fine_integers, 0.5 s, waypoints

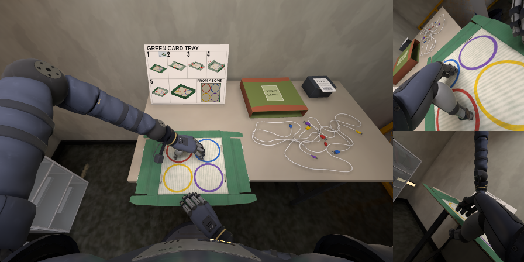R 239 33 809, 51 47 -72, 53 49 69, 46, tips 15 17 125, 21 77 126, 4 77 125, -12 78 122, -28 79 109. L 443 34 815, 1 -3 -100, 0 100 -3, 96, tips 15 12 122, 21 -106 124, 4 -106 125, -13 -107 121, -28 -104 102. Base. Head 0 54. Camera 119 2 1464, 59 0 -81, 0 -100 0
23910,3326,80934,10681,24363,9793,4575,1501,1656,12476,2104,7718,12557,401,7744,12550,-1250,7753,12184,-2777,7930,10925,44329,3438,81510,-70,31278,-480,9600,1505,1206,12231,2106,-10554,12393,450,-10556,12531,-1256,-10660,12137,-2795,-10416,10234,0,0,0,1,9484

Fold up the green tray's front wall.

25317,3266,80895,10702,24379,9801,4562,1512,1663,12479,2101,7733,12558,404,7748,12546,-1245,7698,12179,-2771,7872,10923,44302,3480,80476,-135,31384,72,9600,1504,741,12326,2102,-10567,12389,148,-10965,12667,-1250,-10674,12169,-2785,-10426,10251,35,0,-2,6,9484
